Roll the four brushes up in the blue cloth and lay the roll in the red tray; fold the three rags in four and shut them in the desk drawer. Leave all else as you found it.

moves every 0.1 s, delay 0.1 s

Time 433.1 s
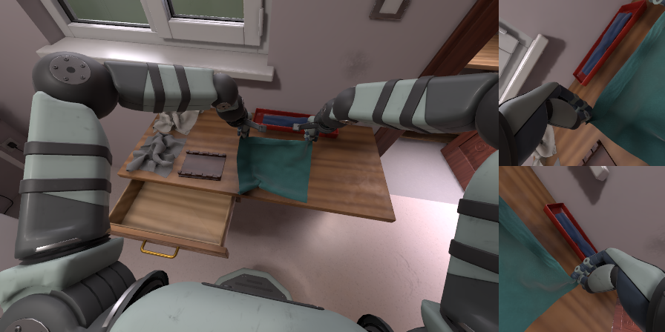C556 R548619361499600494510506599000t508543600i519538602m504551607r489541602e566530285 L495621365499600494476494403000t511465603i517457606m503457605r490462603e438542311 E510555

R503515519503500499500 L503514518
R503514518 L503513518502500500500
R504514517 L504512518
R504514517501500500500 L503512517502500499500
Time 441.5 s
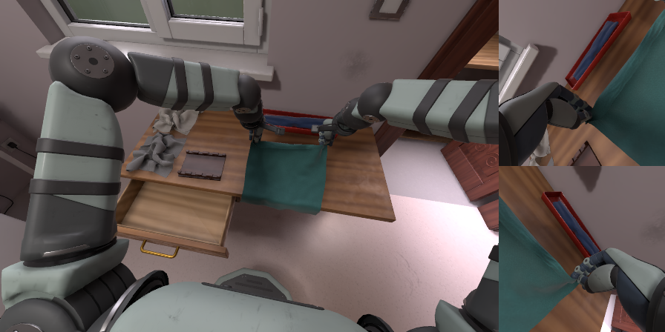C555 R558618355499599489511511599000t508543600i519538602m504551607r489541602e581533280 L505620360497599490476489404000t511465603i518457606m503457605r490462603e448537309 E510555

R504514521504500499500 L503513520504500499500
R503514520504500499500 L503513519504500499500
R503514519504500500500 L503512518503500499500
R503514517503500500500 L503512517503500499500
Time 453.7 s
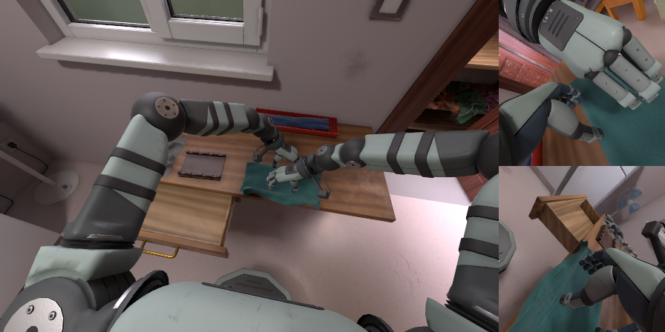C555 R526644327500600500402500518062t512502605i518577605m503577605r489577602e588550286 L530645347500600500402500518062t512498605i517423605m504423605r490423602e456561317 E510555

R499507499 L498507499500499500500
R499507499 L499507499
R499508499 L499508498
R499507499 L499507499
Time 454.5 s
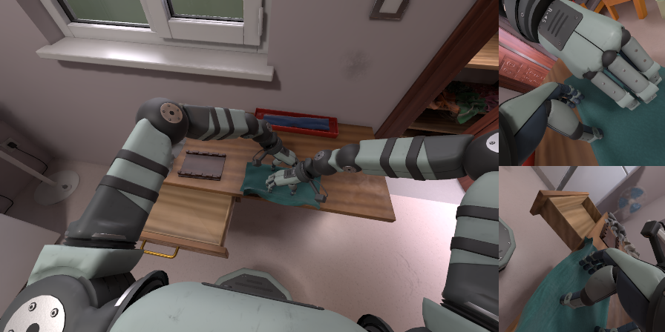C556 R526649327500600500402500518062t512502605i518577605m503577605r489577602e587554288 L530650347500600500402500517062t512498605i517423605m504423605r490423602e457564318 E510555

hold
R500501499 L499501499
R499503499 L499502499
R499504499 L499503499
R500503499 L499504499
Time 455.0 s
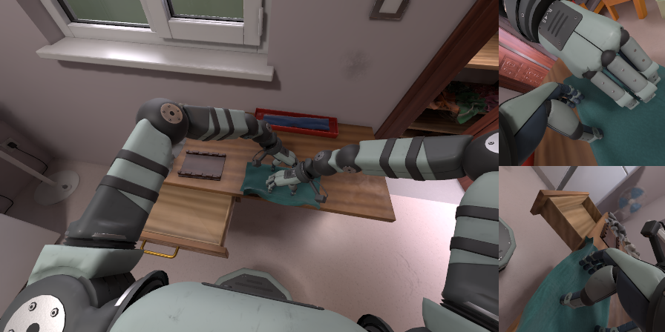C555 R526649327500600500402500518062t512502605i518577605m503577605r489577602e587554288 L529650347500600500402500517062t512498605i517423605m504423605r490423602e457565318 E510555

R500503499 Lm499500501
R500504499
R500504499500500499500 L500502499
L500503500
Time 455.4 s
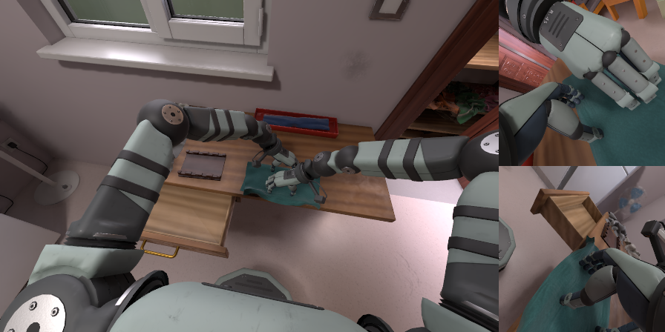C555 R526651328500600501402500518062t512502605i518577605m503577605r489577602e587555289 L530651347500600500402500517062t512498605i517423605m504424605r490423602e457565318 E510555

L499503500m500499500
R501503499m500501501
Rt500501500 Lm499498501
L499503499
Lm499498501
Lt501500500
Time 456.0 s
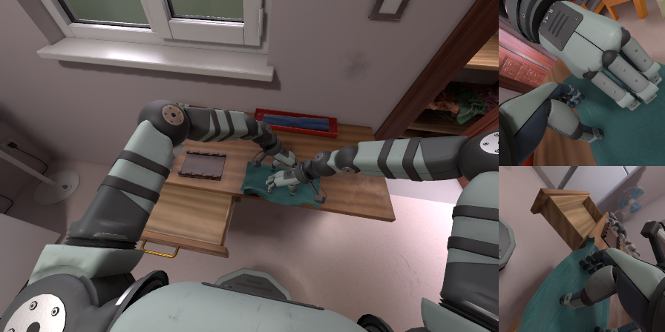C555 R526651328500600501402500518062t512502604i518576605m503576605r489577602e587555289 L530651348501600500402500518061t512498605i517423605m503424605r490423602e457566319 E510555

Rt500502500i500498500m500498501r500499500 Lt501499500i500502500m500500501r500502500
Rt500506500i500497500m500498500r500496500 Lt501495500i500503500m500501500r500504500
Rt501518500i500490500m500495500r500494500 Lt501483500i500510501m500505500r500507500
Rt502528497i500484499m500491499r500494500 Lt501473497i500516499m500509499r500506500
Rt502528496i500484499m500490499r500495500 Lt501473496i500516499m500510500r500505500
Rt501519496i500487498m500490499r500493500 Li500514498m500510499r500506500
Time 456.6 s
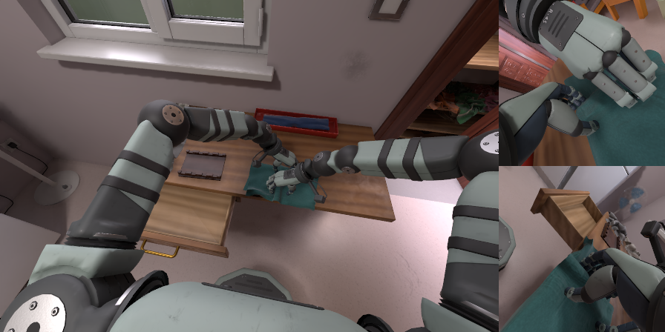C555 R526650328500600501402500518034t513520604i518565605m504569604r489570602e587555289 L530651348500600500402500517034t513479604i517434605m504431604r490430602e457566318 E510555

R500503499t500507498i500492499m500492500r500493500 Lt500493498i500510499m500508500r500507500
Rt500496501i500498500m500498500r500497500 Lt500503501i500503500m500503500r500503500
Rt499485503i500507501m500505501r500503500 Lt499515503i500494501m500495501r500497500
Rt499479503i500512501m500508501r500506500 Lt499521503i500489501m500491501r500494500
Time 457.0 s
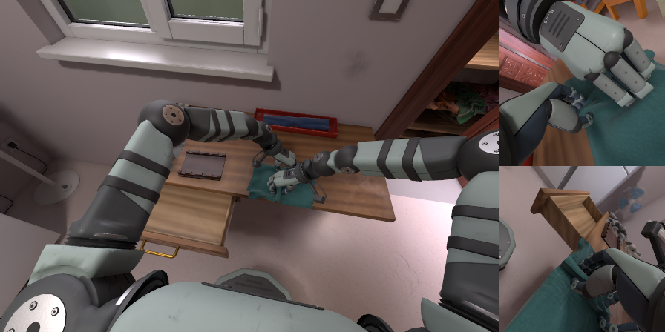C555 R526651328500600501402500518016t514531601i518557604m504561604r489564602e587555289 L530651347500600500402500517017t514470602i517442604m504439604r490436602e457566318 E510555

Rt499481502i500513501m500508501 Lt499518502i500488501m500491501r500495500
Rt499483501i500511501m500507501 Lt499514500i500489500m500492500
Rt500487500i500508501m500505501 Lt500510500i500492500m500495501
Rt500490500 Lt500507500m500496501
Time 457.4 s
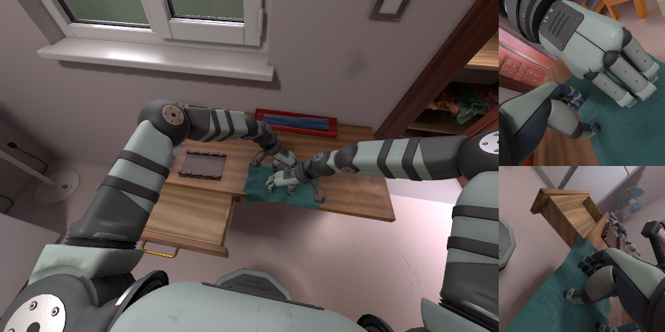C555 R526650328500600501402500518048t512509604i517570605m504570605r489570602e587555289 L530651348500600500402500517048t512491604i517430605m504430605r490430602e457566318 E510555

Rt500499500i501500500m500500501r500498500 Lt501500500i501500500m500500501r500502500
Rt500507500i500498500m500499500r500496500 Lt500494500i500503500r500504500
Rt501518499i500492500m500496500 Lt501482499i500509500m500503500r500504500
Rt502528496i500486499m500493499 L499504499t502473496i500514499m500506499r500503500
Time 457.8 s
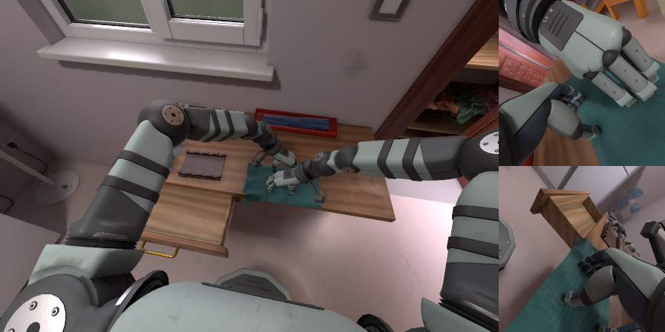C555 R526650328500600501402500518052t512506604i518571605m504571605r489568602e587555289 L530651348500600500402500517051t513493604i518429605m504430605r490432602e457566318 E510555

Rt502529493i500483497m500490498r500497500 Lt502471493i500517498m500509499r500504500
Rt502521494i500484497m500490498r500494500 L498503499i500515497m500510499r500506500
Rt501508497i500491498m500493499r500493500 L498503499t500493498i500509499r500507500
Rt500497502i500498500m500498501r500496500 Lt499503501i500502500m500503500r500504500
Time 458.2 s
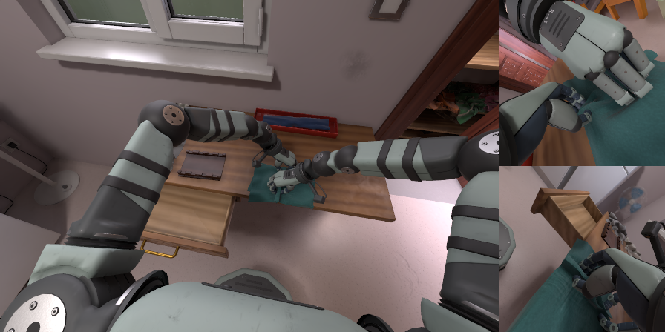C555 R526651328500600501402500518009t514536599i518555603m504561603r489564603e587555289 L530651348500600500402500517011t514465600i518444604m504439604r490437602e457566318 E510555

Rt499486504i500505501m500503501r500501500 Lt499512504i500495501m500498501r500499500
Rt498480505i500509502m500505502r500504500 Lt498518504i500491501m500495501r500496500
Rt498483504i500509502m500506502 Lt499517503i500490501
Rt499488502i500509502 Lt499515502i500491502m500495502
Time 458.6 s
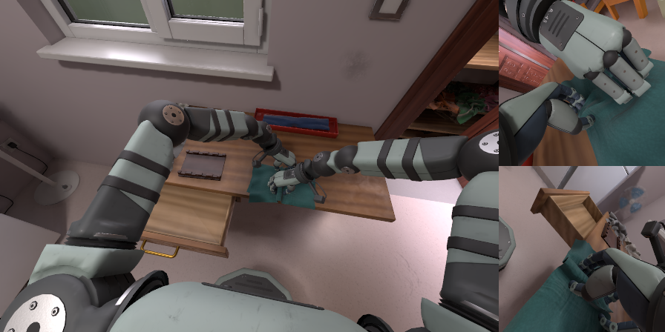C555 R526651328500600501402500518023t513523603i518558604m504560604r489563603e587555289 L530651348500600500402500517023t513477603i517442604m504439604r490437602e457566318 E510555

Rt500491501i500507501m500504501 Lt500512501i500493501
R501504499t500492501i500506501 Lt500509501i500494501m499497501
Rt500493500 L499504499
R501504499m499502500 Lt500502500
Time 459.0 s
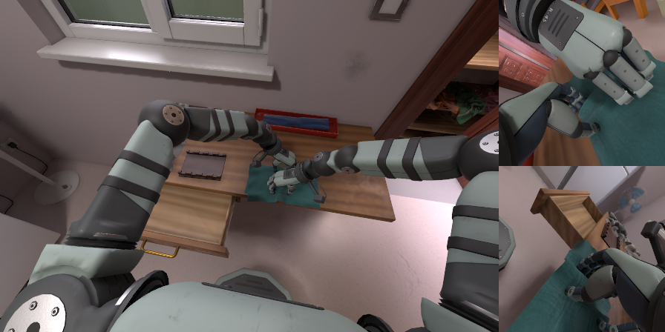C555 R526650328500600501402500518036t513515605i518564606m504564605r489564603e587555289 L530651348500600500402500517040t512489605i517436605m503437605r490436602e457566318 E510555

Rt500501500i500499500m500499500r500498500 Lt500499500i501499501m500500501r500502500
R501503499t500507500i500497500r500496500 Lt500494499i501502500m500502500
Rt501518497i500491498m500495499r500495500 L499503499t500494500i500503500
Rt502527493i500485496m500492498 Lt500494500m500502500
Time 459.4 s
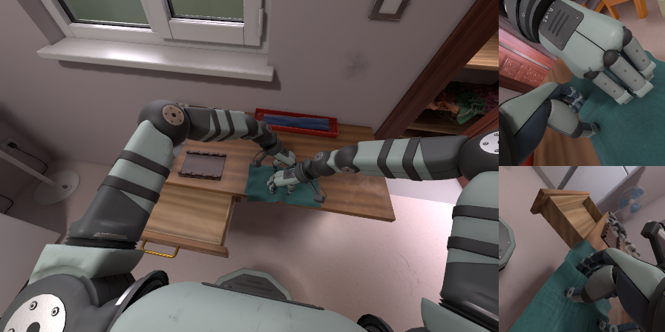C555 R526650328500600501402500518037t512514605i518563606m503564605r489562603e587555289 L530651348500600500402500517039t512488605i517437606m503437605r490437602e457566319 E510555

Rt503525492i500484496m500491498r500496500 Lt501491499i500506499m500503500r500504500
R500503499t501511497i500492499r500495500 Lt502480495i500512497m500507498r500506500
Rt500499501i500497500m500498500r500495500 Lt502474492i500516496m500509498r500506500
Rt500496502i500499501m500499501r500495500 Lt501485496i500510498r500505500
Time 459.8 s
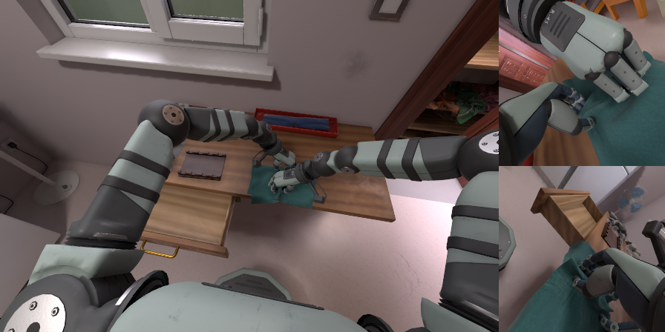C555 R526651328500600501402500518005t514536600i518551603m504555603r489556603e587555289 L530651348500600500402500517023t513477603i517443604m503440604r490441602e457566318 E510555

R500503499t500495502 L499503499t500498500i500503500m500504500r500506500
Rt500495502i500501501r500497499 Lt499502502i500501501m500502501r500506500
R501504499t500496502m500500501r500497499 Lt499503501i500500501r500506500
Rt500496501 Lt499503501r500505499
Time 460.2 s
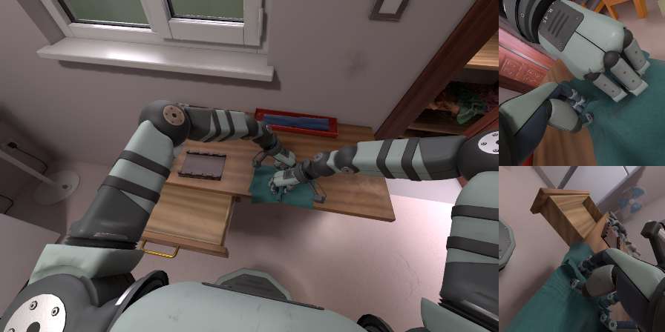C555 R525651328500600501402500518009t513530602i518550604m504554604r489551602e587555289 L530651348500600501402500518008t514470602i517450604m503447604r489447603e457566318 E510555

Rt500496501 L498504499t499503501i500499501
Rt500495501i500504501m500502501r500502500 Lt499503501i500497501m500499501r500501499
Rt500493502i500507502m500504501r500506500 Lt499506501i500493501m500496501r500495500
Rt499491502i500509502m500505501r500509500 Lt499508501i500491501m500494501r500491500
R501503499t499491501m500505501 Lt499508501i500491501m500494501r500492500
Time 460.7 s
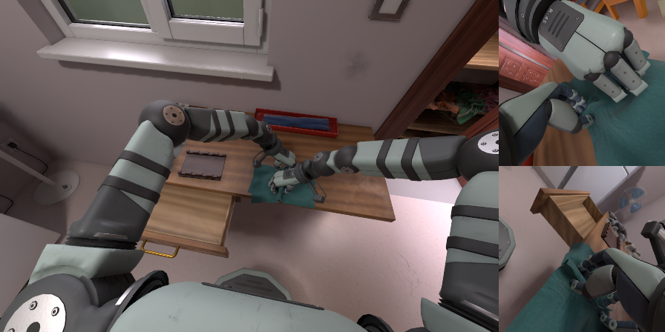C555 R526651328500600501402500518012t513528603i518551604m504554604r489552602e587555290 L530651348500600500402500517012t513473603i517450604m503447604r489448602e457566318 E510555

Rt499491501i500509501m500504501 L499503499t499507501i500491501m500494501r500494500
R501504499t500492501i500508501m500503501 Lt500507501i501492501m500495501r500498500
Rt500493501i500508501m500503501 Lt500506501i501493501m500496501
Rt500499501i500502501m500500501r501499500 Lt500501501i500497501m500499501r500502500
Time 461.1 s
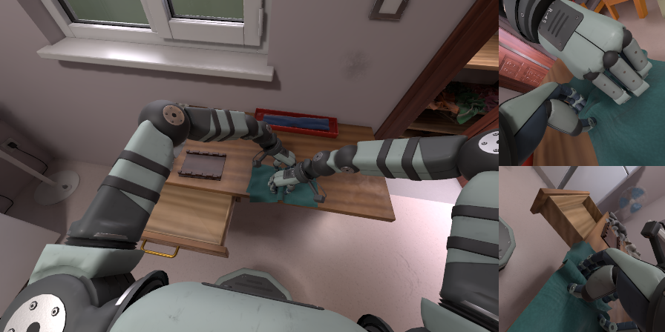C555 R526650328500600501402500518023t512522604i517556605m504558605r489559602e587555290 L530651348500600500402500517023t513479604i517443604m503442604r489440602e457566318 E510555

R501503498t501505500i500498500m500499500r501495500 Lt500497500i500499501r500504500
Rt502516496i500492498m500496499r500494500 Lt501485497i500506499m500503499r500504500
Rt503526491i500486496m500492497r500495500 Lt502475492i500512497m500507498r500504500
R501503499t502523491i500487496m500492498r500497500 L499503499t503475490i500514496m500508498r500503500
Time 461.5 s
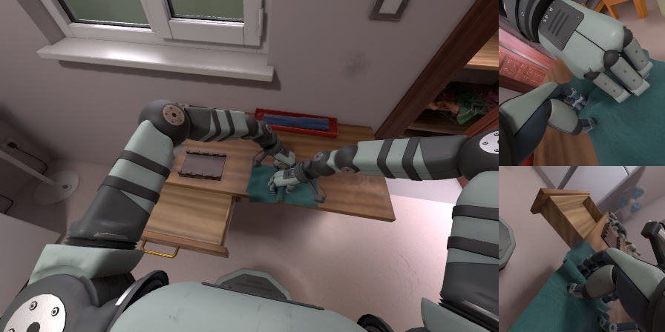C555 R526650328500600501402500518019t513525604i517556605m504557605r490555602e587555289 L530651348500600500402500517022t513476604i518443605m503441605r489443602e457566318 E510555

Rt502515494i500490497m500494499r500497500 L498502499i499511497m500507499r500504500
R500503499t502512495 Lt501485493
R500503499t501508497i499493498r500497500 L498503499m500506498r500504500
Rt501503499i499495499m500498500r500497500 Lt501489496i500508498m500505499r500504500
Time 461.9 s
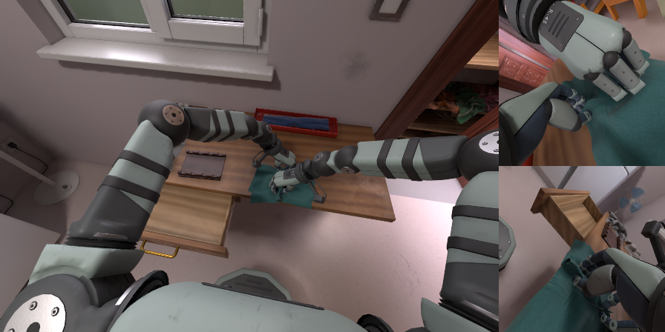C555 R526651328500600501402500518001t513537600i518550604m504551604r490551602e587555289 L530651348500600500402500518005t514465601i517449604m503446604r489446602e457566318 E510555

Rt501500501i499497500m500499500r500497500 Lt500493498i500506499m500504499r501505500
Rt501500501
Ri500498500r500498500 Lt501490496i500507498m501505499r500505499
R501504499t501504499i500497499m500499500r500498500 L498504499t501487495i500509497m501505499r500504499
Rt502512495i500492497m500496499 Lt502481492i500512496m500507498
Rt503519491i500488495m500494498 Lt502480491r501506498
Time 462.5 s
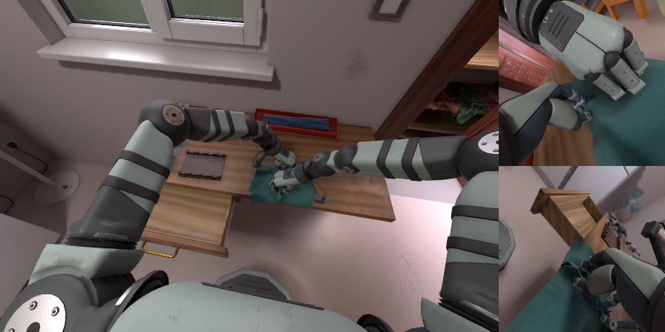C555 R526651328500600501402500518002t512535602i517549604m503550604r489548603e587555290 L530651348500600501402500518005t514466602i517450604m504449604r489449603e457566318 E510555

Li500513495m500507497
Rr500499500 Lt502480490m501507497
R501503499t503519490i499488495m500494498r500498500 Li499514495
Li499514495
L498503499t502479490m500507498
hold
Ri498487496
Lt502478489i500515494m500507497
R501504499t504520491i498487495m501494498r500499499
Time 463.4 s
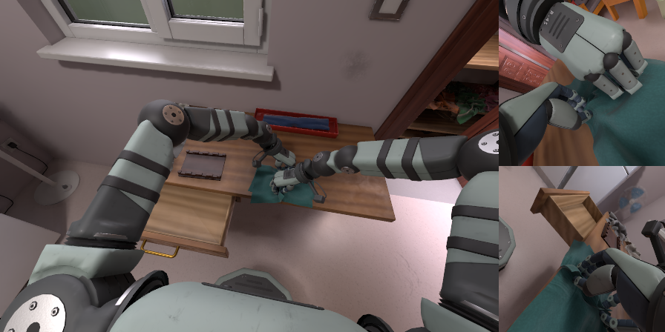C555 R526651328500600501402500518000t512536602i519548604m503549604r489546603e587555289 L530651348500600500402500518002t514465602i517450605m504451605r490451602e457566318 E510555

Rt504520490i499487494m501493497r500498499
Rt504521490i500486494
Ri500486494r500498500
hold
Rm500493497
hold
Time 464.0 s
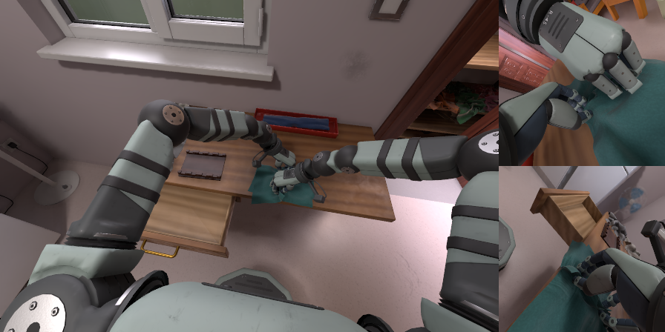C555 R526651328500600501402500518000t512536602i519547604m504549604r489545603e587555289 L530651348500600500402500518002t515465603i519450605m503452604r490451602e457566318 E510555

hold
R501501498 L499500500
R501497498 L499497500
R501493499499500500500 L499492499
R500488499499500500500 L499488499
R499485498 L499485498
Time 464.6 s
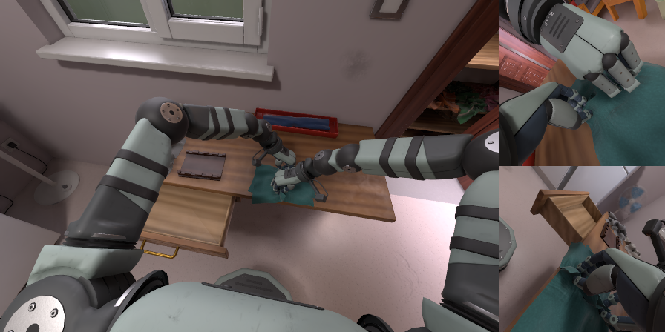C556 R526649327500600500402500518000t512536602i518548605m503549604r489545603e587554288 L529649347499600500402499517001t515465602i519450605m503452605r490453602e457564317 E510555

R499482498 L499482498r500502499
R500480497 L499480497i498516494
R500477497 L499477497
R500475496 L499475496
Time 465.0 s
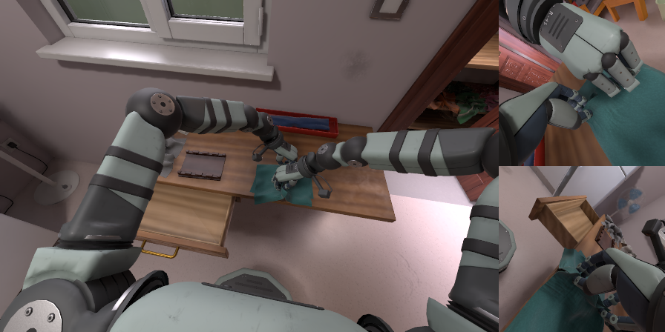C556 R526641327501600500402501518000t512536602i519548605m503549604r489545603e588549286 L529641347499600500402499517001t515465602i519450605m503452605r490455601e455559317 E510555

R499473496 L499473496t502478489m501507497
R498474496 L499474495
R499476496 L499475496m500508497
R499477495 L498477496
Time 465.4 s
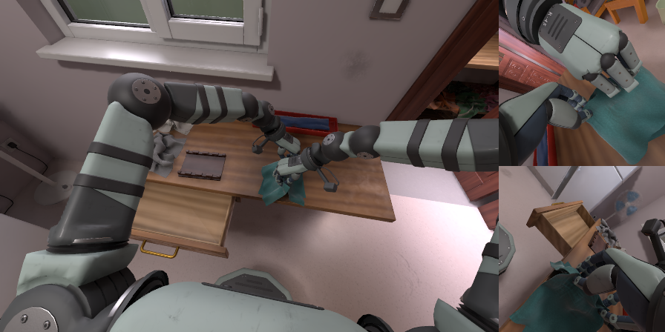C555 R526630326500600500402500518000t512536602i519548605m503549604r489545603e589541282 L529631345499600500402499517001t515464603i518450605m504451605r490455601e453551315 E510555

R499477496 L498477496i498517493
R499478495 L499478495
R499479495e503493492 L499478495m501508496
R498479495e503493492 L499479494
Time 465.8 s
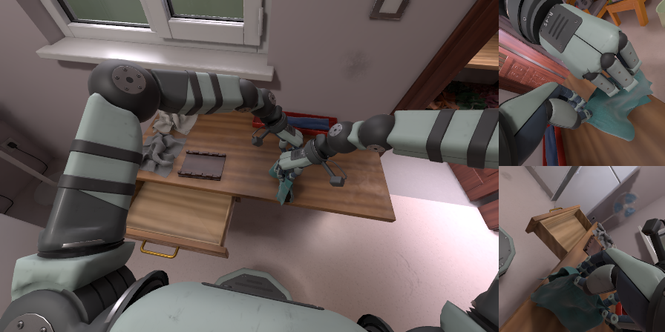C555 R526621324500600500402500518000t512536602i519548605m503549604r489545603e590536277 L529621344499600500402499517001t514464603i516450605m503452605r490455600e451545313 E510555

R498480495e502493493 L499481494
R499487496 L499487497
hold
hold
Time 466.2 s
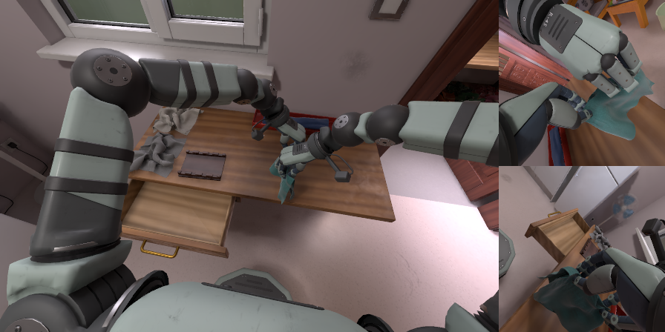C555 R525614323500600500402500518000t512536602i519548605m503549604r489545603e591533274 L529615342499600500402499517001t514464603i516450605m503452605r490455600e450541311 E510555

hold
hold
hold
L499499498
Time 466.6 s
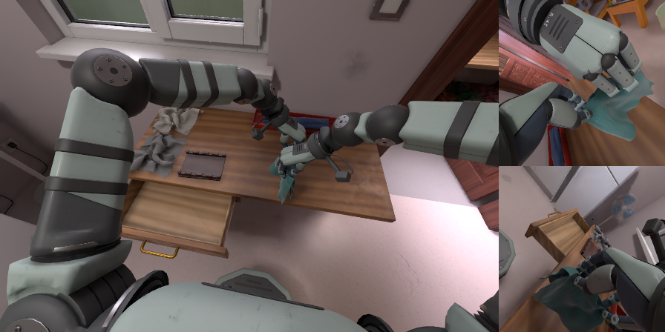C555 R525614322500600500402500518000t512536602i519548605m503549604r489545603e591533273 L529615342499600500402499518001t514464603i516450605m503452605r490455600e450541311 E510555

hold
hold
hold
hold
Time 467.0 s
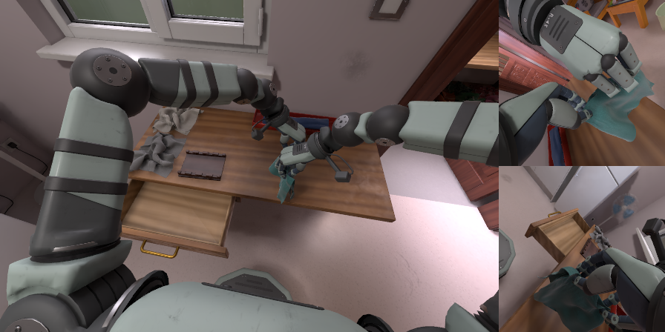C555 R525614322500600500402500518000t512536602i519548605m503549604r489545603e591533273 L529615342499600500402499518001t514464603i516450605m503452605r490455600e450541311 E510555

hold
hold
hold
hold
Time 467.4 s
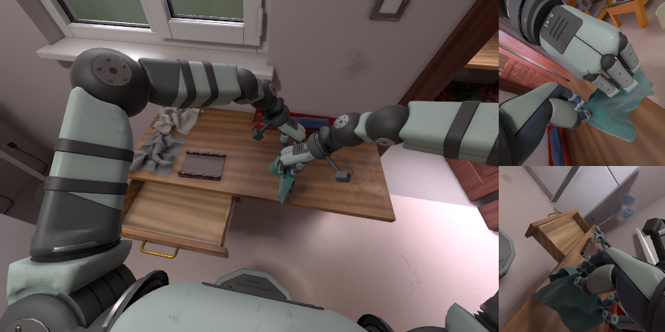C555 R525614322500600500402500518000t512536602i519548605m503549604r489545603e591533273 L529615342499600500402499518001t514464603i516450605m503452605r490455600e450541311 E510555

hold
hold
hold
hold
hold
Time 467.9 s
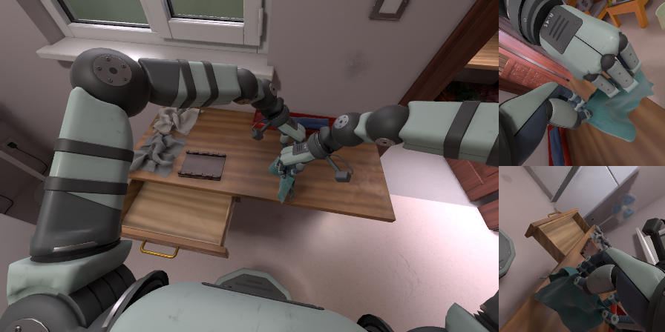C555 R525614322500600500402500518000t512536602i519548605m503549604r489545603e591533273 L529615342499600500402499518001t514464603i516450605m503452605r490455600e450541311 E510555

hold
hold
hold
hold
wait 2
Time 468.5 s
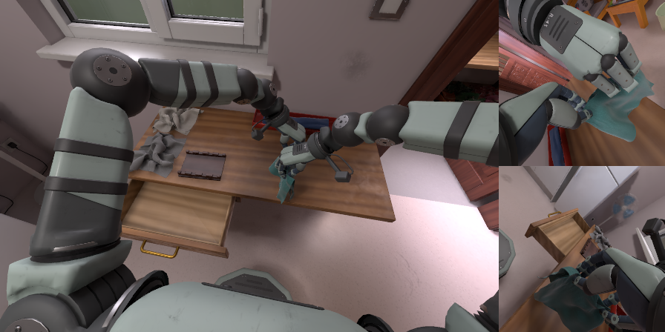C555 R525614322500600500402500518000t512536602i519548605m503549604r489545603e591533273 L529615342499600500402499518001t514464603i516450605m503452605r490455600e450541311 E510555

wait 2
B498502500
B489508500
B477517500
L496497496500500499500 B465525500
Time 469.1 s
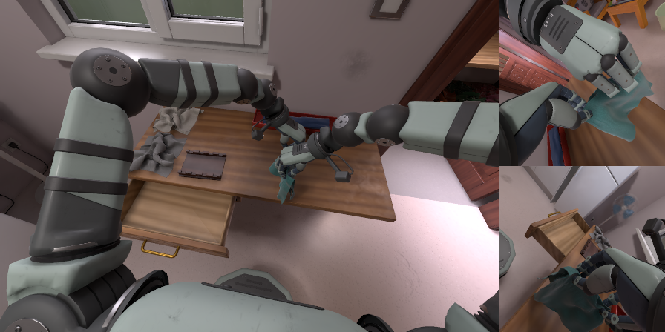C556 R525615322500600499402500518000t512536602i519548605m503549604r489545603e590533272 L528615342499600500402499518001t514464603i516450605m503452605r490455600e448541310 E510555

B457531501
B454534501
B455534501
B460530500
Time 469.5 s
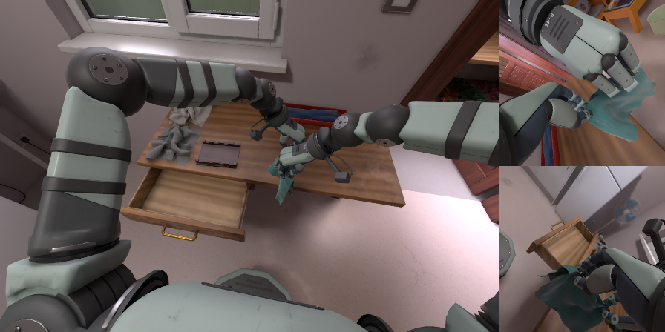C555 R525614322501600500402501518000t512536602i519548605m503549604r489545603e591533274 L528614342500600500402500518001t514464603i516450605m503452605r490455600e449541311 E510555

B468523500
L502501501 B480514500
hold
hold
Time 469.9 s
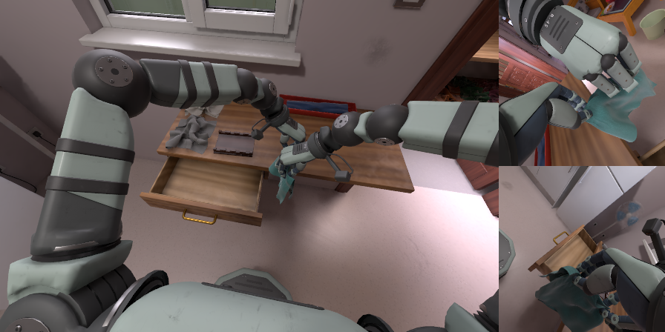C555 R526614323501600500402501518000t512536602i519548605m503549604r489545603e593533275 L529615343500600500402500518001t514464603i516450605m503452605r490455600e451541313 E510555

hold
hold
hold
hold
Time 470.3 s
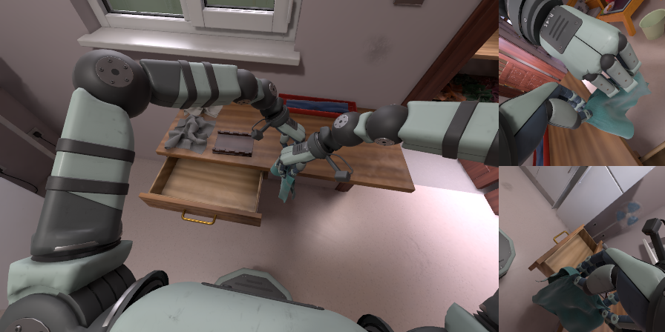C556 R525615323500600499402500518000t512536602i519548605m503549604r489545603e590533273 L528615342499600499402500518001t514464603i516450605m503452605r490455600e449541311 E510555

hold
hold
hold
hold
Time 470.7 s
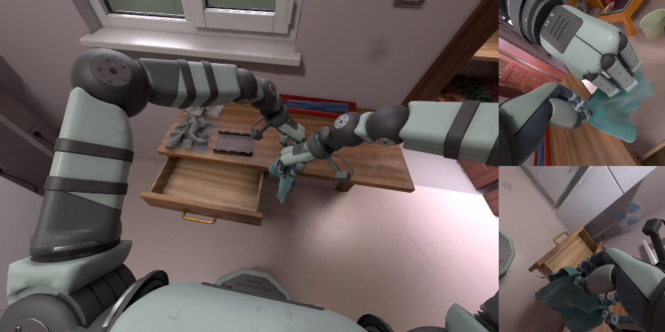C555 R526614323500600500402500518000t512536602i519548605m503549604r489545603e591533274 L529615342500600500402500518001t514464603i516450605m503452605r490455600e450541312 E510555

hold
hold
hold
hold
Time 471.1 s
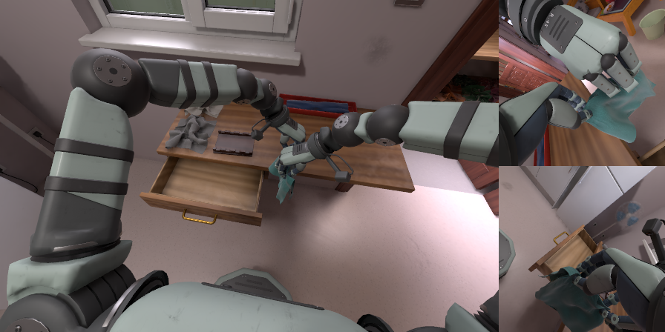C555 R525614322500600500402500518000t512536602i519548605m503549604r489545603e591533274 L529615342500600500402500518001t514464603i516450605m503452605r490455600e449541311 E510555

hold
hold
hold
hold
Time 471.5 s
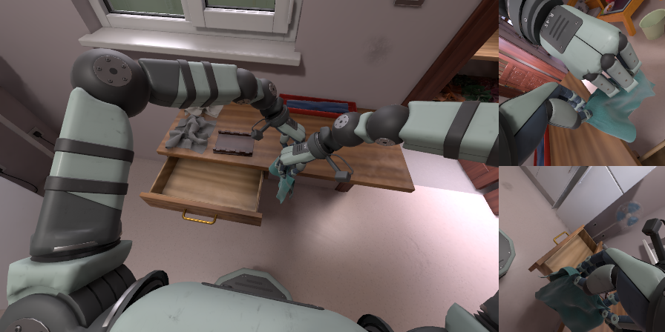C555 R525614322500600500402500518000t512536602i519548605m503549604r489545603e591533273 L529615342500600500402500518001t514464603i516450605m503452605r490455600e449541311 E510555

hold
hold
hold
hold
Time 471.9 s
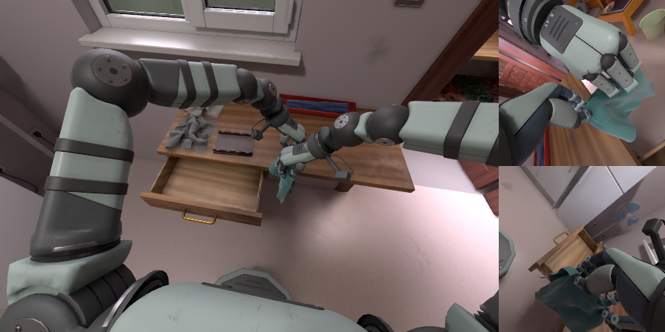C555 R525614322500600500402500518000t512536602i519548605m503549604r489545603e591533274 L529615342500600500402500518001t514464603i516450605m503452605r490455600e449541311 E510555

hold
hold
R500509497504500499500 L500510497504500499500
R500519495508500499500 L501520495508500498500
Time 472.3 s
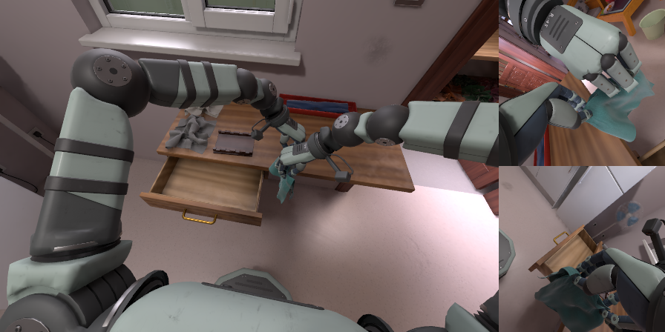C555 R525614322500600500402500518000t512536602i519548605m503549604r489545603e591533273 L529615342500600500402500518001t514464603i516450605m503452605r490455600e449541311 E510555

R500523494510500499500 L502524495510500498500
R500523495510500498500t504521489 L502523496510500498500
R500522495510500498500 L501523496510500498500
R499521496509500499500 L499522497509500499500
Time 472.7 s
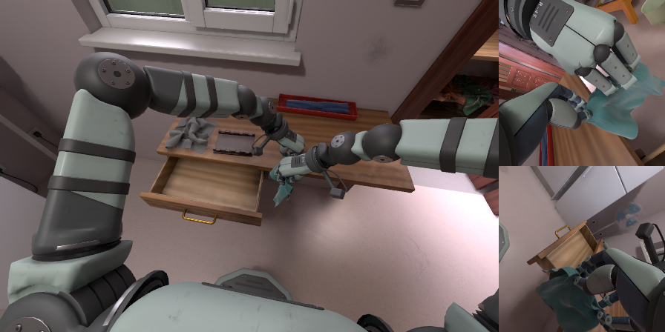C555 R526624321503599512402500518000t512536602i519548605m503549604r489545603e592535275 L530624341502599512402500518001t514464603i516450605m503452605r490455600e449543312 E510555

R499520497 L499520498
R499519499 L500519499
R499518499 L499519500
R499518499 L499518500
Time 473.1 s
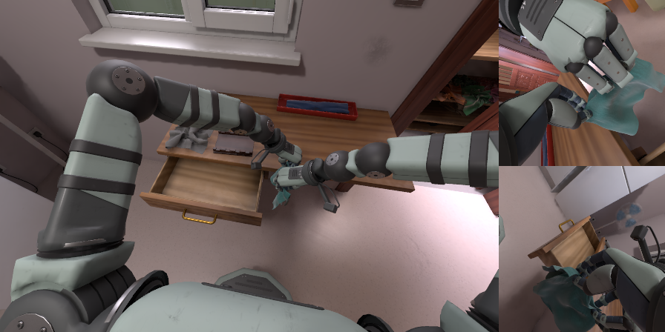C555 R526631321503598520402500518000t512536602i518548605m503549605r489545603e593540278 L530632341503598520402500518001t514464603i516450605m503452605r490455600e450546314 E510555

R498517499 L498518500
R498516498 L498517500
R497516498 L497516499
R497514499 L498514499
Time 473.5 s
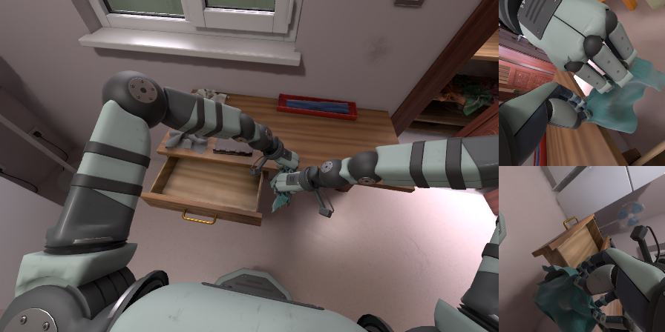C555 R526640321504598520402500518000t512536602i518548605m503549605r489545603e592545281 L529641341503598520402500518001t514464603i516450605m503452605r490455600e452551315 E510555

R498508499 L498509500
hold
hold
hold
